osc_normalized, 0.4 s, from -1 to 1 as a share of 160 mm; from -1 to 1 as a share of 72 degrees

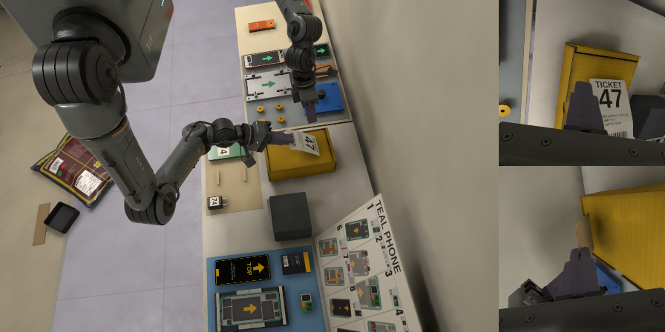R 355 -1 916, 89 18 -42, -42 -9 -91, 0. L 424 88 906, 17 -31 -93, 19 -92 34, 0. Base. Camera 415 -652 1868, -16 50 -85, 99 9 -13

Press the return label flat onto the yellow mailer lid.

[-0.060, -0.011, -0.144, 0.000, 0.000, 0.000, 1.00, 0.008, -0.059, -0.012, 0.000, 0.000, 0.000, 1.00, 0.000, 0.000, 0.000]
